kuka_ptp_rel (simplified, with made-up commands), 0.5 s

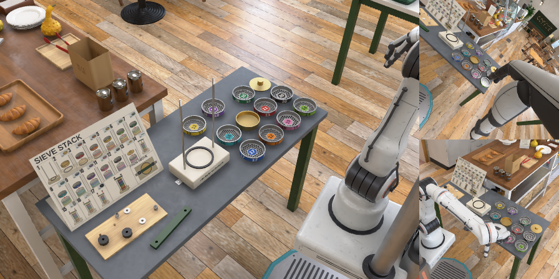R joints 103 8 89 -1 112 -141, 83 -466 438, 0 0 -100, 100 0 0, 136, tips 21 -16 175, 34 148 177, 9 149 178, -15 57 97, -31 54 92. Torso joints 535. Base. Camera 34 892 1303, 38 -59 -72, -84 -54 0

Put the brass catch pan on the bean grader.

PTP_REL {A1 -0.03, A2 0.09, A3 -0.08, A4 0.00, A5 -0.01, A6 0.04}
SET_ring({ring_x 0.5, ring_y -0.6, ring_z -1.7})
SET_little({little_x 0.1, little_y 1.4, little_z -6.0})
SET_base({forward 6.6, left -28.0, turn_left 0.01})
